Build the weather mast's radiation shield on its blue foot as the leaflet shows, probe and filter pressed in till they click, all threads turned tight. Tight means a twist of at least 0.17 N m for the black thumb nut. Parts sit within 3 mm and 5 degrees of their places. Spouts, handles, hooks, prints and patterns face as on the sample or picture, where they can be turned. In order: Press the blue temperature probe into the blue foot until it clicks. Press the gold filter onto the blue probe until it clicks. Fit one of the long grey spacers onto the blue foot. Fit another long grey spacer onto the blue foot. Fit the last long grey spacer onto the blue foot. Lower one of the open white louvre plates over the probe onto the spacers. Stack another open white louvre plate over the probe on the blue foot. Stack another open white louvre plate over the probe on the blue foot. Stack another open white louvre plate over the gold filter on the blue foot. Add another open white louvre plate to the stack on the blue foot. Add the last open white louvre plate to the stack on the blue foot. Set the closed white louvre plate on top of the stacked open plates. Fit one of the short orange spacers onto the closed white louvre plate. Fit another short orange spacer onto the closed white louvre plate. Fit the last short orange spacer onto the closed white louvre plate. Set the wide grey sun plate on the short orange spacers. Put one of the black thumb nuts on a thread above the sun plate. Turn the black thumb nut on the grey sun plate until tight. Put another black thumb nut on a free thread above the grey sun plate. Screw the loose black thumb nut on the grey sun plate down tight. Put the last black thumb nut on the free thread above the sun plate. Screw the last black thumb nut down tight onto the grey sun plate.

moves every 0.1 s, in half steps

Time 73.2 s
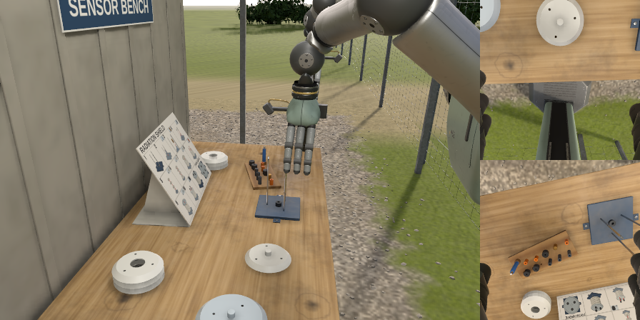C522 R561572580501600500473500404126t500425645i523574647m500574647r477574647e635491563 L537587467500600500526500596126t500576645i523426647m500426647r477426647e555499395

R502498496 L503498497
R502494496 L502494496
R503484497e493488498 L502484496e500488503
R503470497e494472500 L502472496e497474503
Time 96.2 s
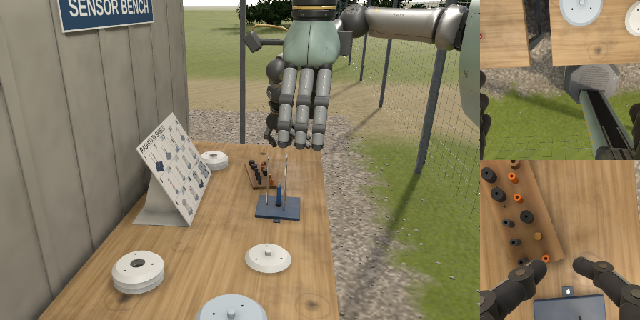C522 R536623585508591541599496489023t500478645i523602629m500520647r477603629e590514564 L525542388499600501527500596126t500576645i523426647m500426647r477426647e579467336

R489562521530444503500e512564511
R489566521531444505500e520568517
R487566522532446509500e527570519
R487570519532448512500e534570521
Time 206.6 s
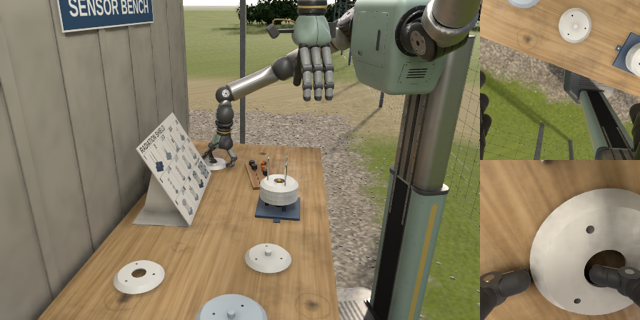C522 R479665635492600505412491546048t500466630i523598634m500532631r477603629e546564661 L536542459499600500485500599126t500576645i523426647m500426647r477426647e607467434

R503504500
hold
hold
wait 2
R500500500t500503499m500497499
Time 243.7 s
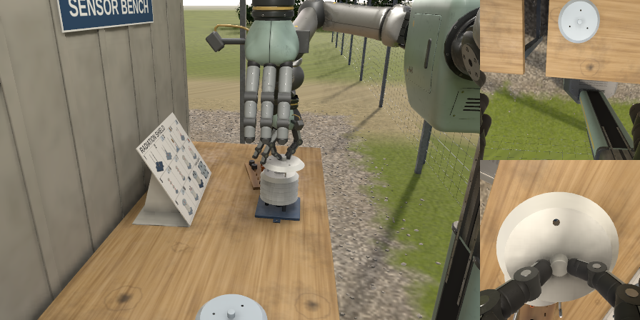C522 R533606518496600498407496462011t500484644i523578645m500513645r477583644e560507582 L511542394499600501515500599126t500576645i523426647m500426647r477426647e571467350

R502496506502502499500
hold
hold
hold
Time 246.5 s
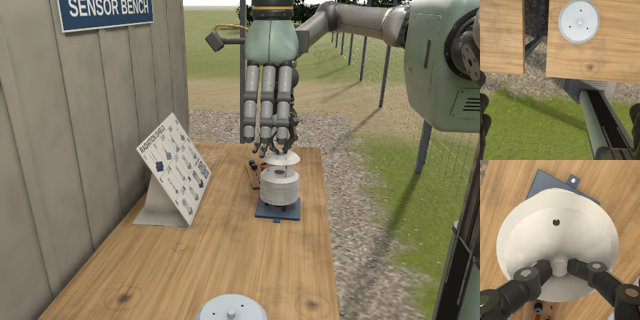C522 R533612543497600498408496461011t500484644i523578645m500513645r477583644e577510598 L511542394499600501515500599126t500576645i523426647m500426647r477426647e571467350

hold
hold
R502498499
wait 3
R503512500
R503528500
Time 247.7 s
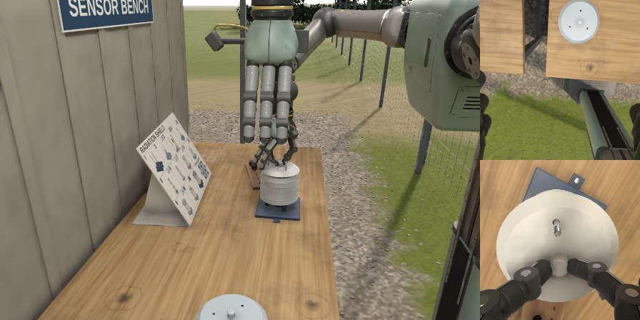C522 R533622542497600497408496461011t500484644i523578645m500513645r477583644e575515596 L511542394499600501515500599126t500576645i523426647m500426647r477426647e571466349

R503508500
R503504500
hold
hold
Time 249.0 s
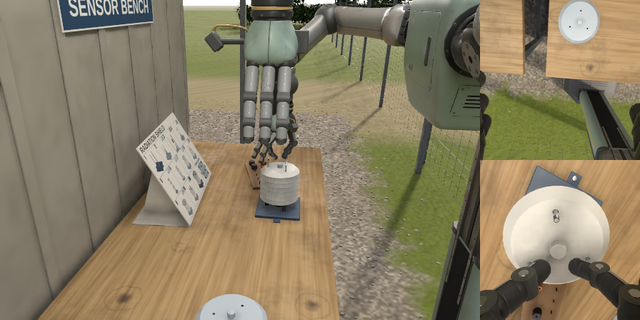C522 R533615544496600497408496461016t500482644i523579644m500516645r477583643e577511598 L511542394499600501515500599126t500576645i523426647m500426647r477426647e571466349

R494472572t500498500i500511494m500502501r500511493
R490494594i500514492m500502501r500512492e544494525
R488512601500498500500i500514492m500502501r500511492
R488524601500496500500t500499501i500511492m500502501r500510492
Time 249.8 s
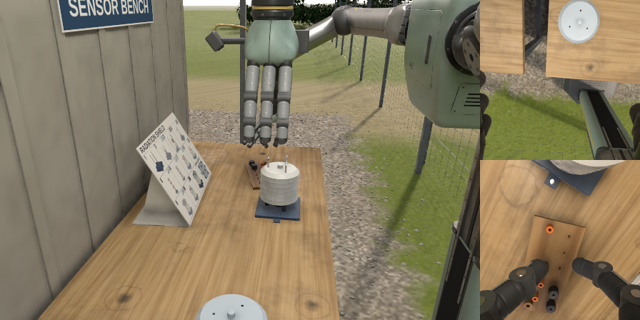C522 R528621584497600497411496455022t500479645i523601630m500519647r477598633e592514606 L511542394499600501515500599126t500576645i523426647m500426647r477426647e571466349

R490550586501490502500r500504496e489514496
R489554584501488502500e486528493 Le497498505
R492558582501488502500r500503497e482538492
R494566578501490502500r500502498
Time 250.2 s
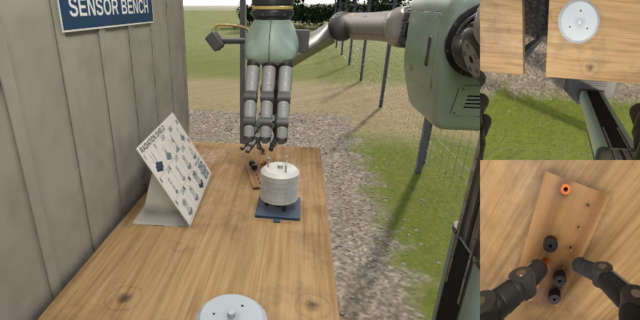C522 R526634602498600497415496447022t500479645i523602629m500519647r477599633e590519605 L511542394499600500515500599126t500576645i523426647m500426647r477426647e571466349

R494566569501492502500
R494560551501494502500
R498550537501496502500
R499536520501496502500r500503498
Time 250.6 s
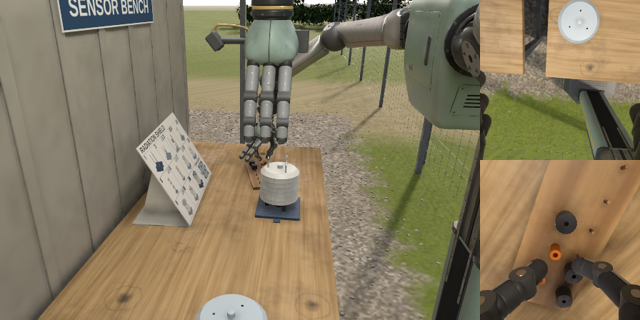C522 R524647614497600497418496443022t500479645i523602629m500519647r477598633e584527601 L511542394499600500515500599126t500576645i523426647m500426647r477426647e571466349

R502522509
R503510500r500504496
Rr500503497
hold
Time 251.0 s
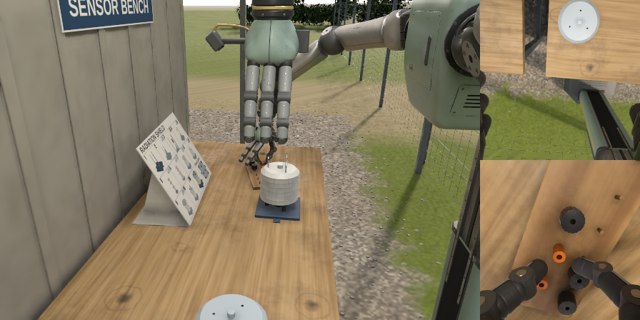C522 R524651616497600497418496442022t500479645i523602629m500519647r477601631e583530600 L511542394499600501515500599126t500576645i523426647m500426647r477426647e571466349

hold
hold
hold
R502496499
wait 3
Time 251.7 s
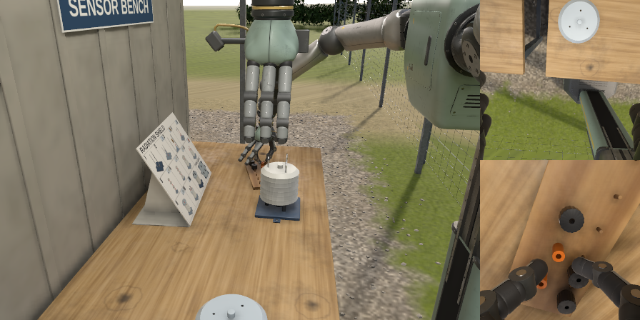C522 R524650616497600497418496442022t500479645i523602629m500519647r477602629e583530600 L511542394499600500515500599126t500576645i523426647m500426647r477426647e571466349

R502506499 Le498506507
R500516500
R501524502502500499500
R500524500
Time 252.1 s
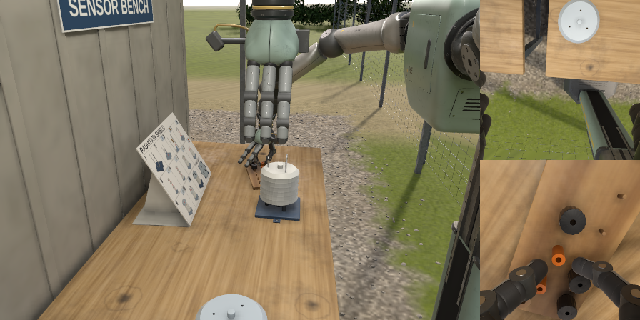C522 R524654616497600497418496442022t500479645i523602629m500519647r477602629e582533600 L511542394499600501515500599126t500576645i523426647m500426647r477426647e572467350

R504522499
R502512499
hold
hold
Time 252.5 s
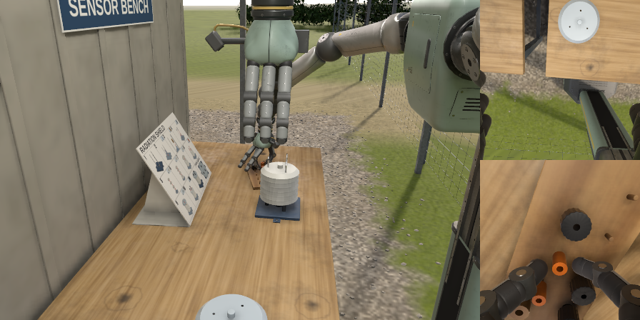C522 R524657616498600498418497442022t500479645i523602629m500519647r477602629e580535598 L511542394499600500515500599126t500576645i523426647m500426647r477426647e572467350

R503498497
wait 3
R502500499t500504500m500497500
R502502499501500502500t500505500m500495500
R502502499t500505500
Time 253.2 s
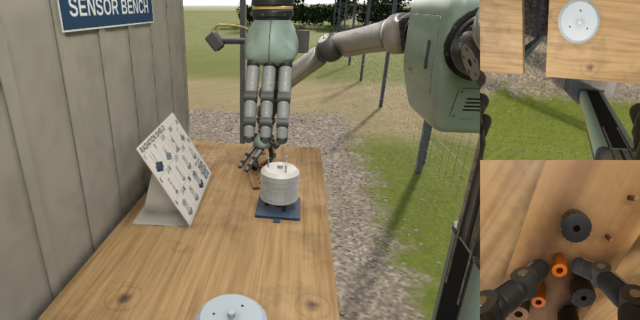C522 R524658616497600498418497442018t500482645i523602629m500517647r477602629e580535598 L511542394499600500515500599126t500576645i523426647m500426647r477426647e572467350

Rt500505500m500495500
Rt500502499m500497499
Rt500506498i500498502m500491497r500498502
R503496497t500510496i500494505m500485494r500494505
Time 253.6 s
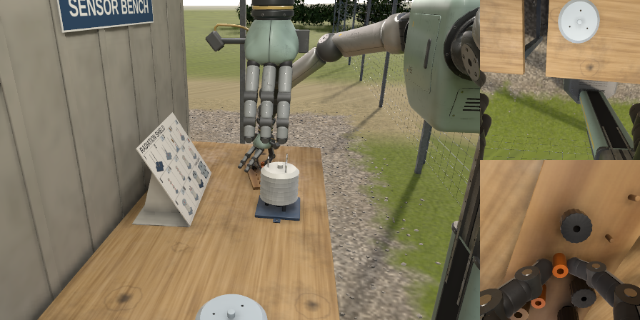C522 R524658616497600498418497442010t500485645i523602629m500513646r477602630e580536598 L511542394499600500515500599126t500576645i523426647m500426647r477426647e572467350

R503492497t500513495m500481492
R502482499i500494505m500483492r500494505
R502474496i500494505m500483492r500494505
R503458476500498500500i500493505r500493505
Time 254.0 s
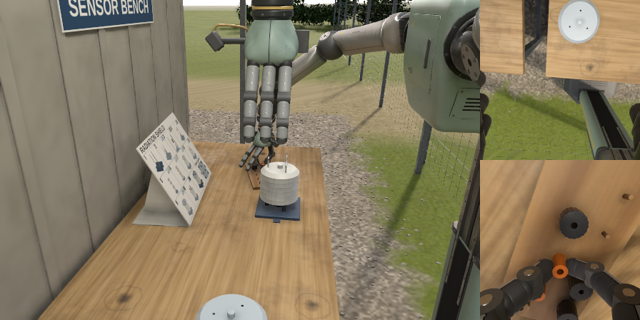C522 R523655616497600498418496442007t500486644i523596635m500512646r477595635e582533599 L511542394499600500515500599126t500576645i523426647m500426647r477426647e572467350

R503444452500494500500i500493505r500493505
R502438429500492500500r500494504
R503440415500490500500i500495503r500494504e509466511
R501444411499490498500e500466503
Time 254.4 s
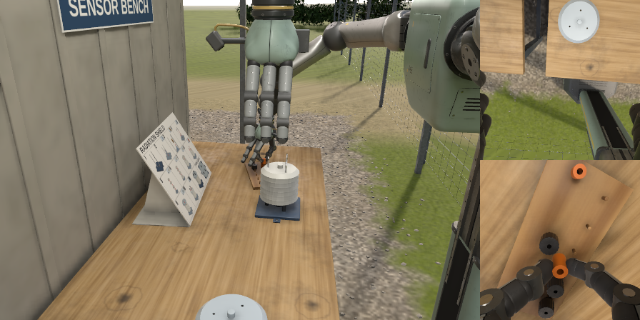C522 R524643602497600498422496438007t500486644i523589640m500512646r477588641e587525603 L511542394499600500515500599126t500576645i523426647m500426647r477426647e572467350

R500446409499490498500
R500446409500490500500i500496502
R501446411500488500500
R503444409499488498500
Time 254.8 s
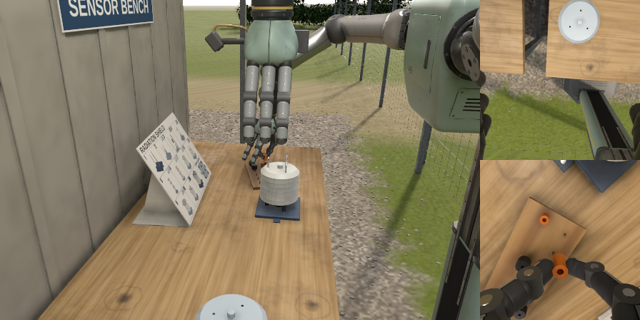C522 R523631583497600498427497432007t500486644i523584642m500512646r477585642e586520604 L511542394499600500515500599126t500576645i523426647m500426647r477426647e571467350

R503442409499488498500i500496502
R503444412500490500500e474474486
R503444412500490500500e467470481
R501444414499490498500
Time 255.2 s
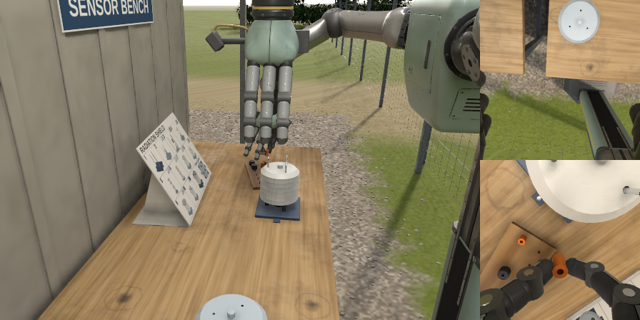C522 R524619564497600498433497426007t500486644i523581644m500512646r477585642e582515601 L511542394499600500515500599126t500576645i523426647m500426647r477426647e571466350

R501446416499490498500
R502456429i500498501
R501464443500496500500
R502478463500496500500
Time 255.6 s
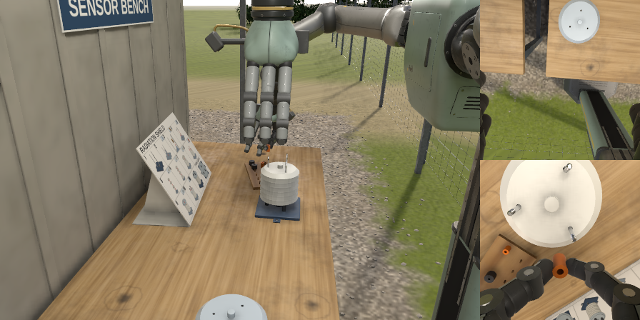C522 R523610548498600498437497423007t500486644i523579645m500512646r477585642e575511597 L511542394499600501515500599126t500576645i523426647m500426647r477426647e571466350

R503488476
R504496489499498498500
hold
hold
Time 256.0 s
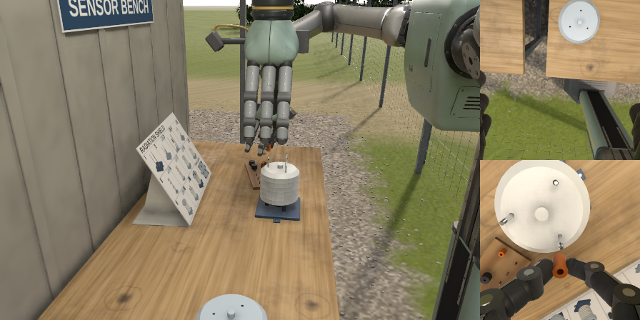C522 R523608545498600498438497422007t500486644i523579645m500512646r477585642e574510595 L511542394499600501515500599126t500576645i523426647m500426647r477426647e571466350

hold
hold
R503500503
hold
hold
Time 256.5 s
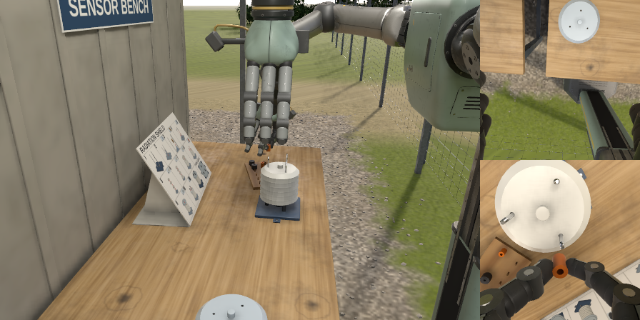C522 R523608545498600497438497422007t500486644i523579645m500512646r477585642e574510596 L511542394499600501515500599126t500576645i523426647m500426647r477426647e571466350

hold
R503504495500500503500
R505510490498500504500
R505514493497500503500
R503512497
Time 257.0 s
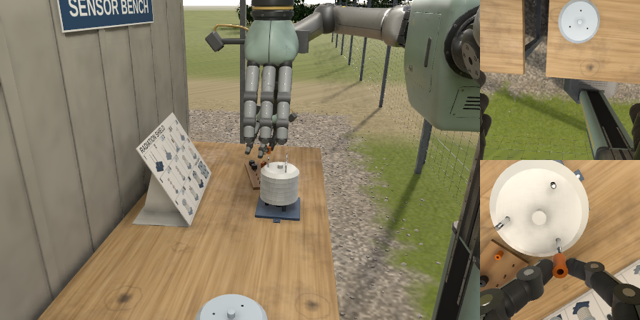C522 R524611544496600496438495422007t500486644i523579645m500512646r477585642e574512596 L511542394499600501515500599126t500576645i523426647m500426647r477426647e571466350

R503510500
R503506500
R503508500
R503510500
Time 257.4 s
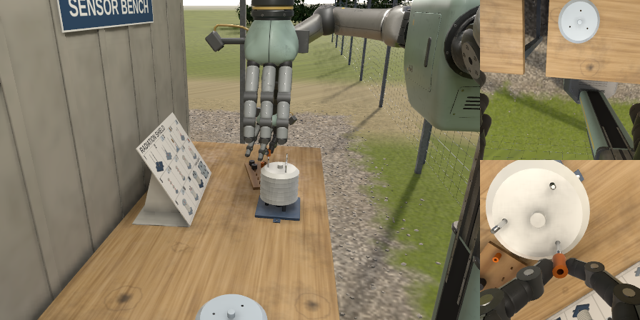C522 R524613544496600496438495422007t500486644i523579645m500512646r477585642e574513596 L511542394499600501515500599126t500576645i523426647m500426647r477426647e571466350

R503510500
R503508500e493498492
R503506500
hold
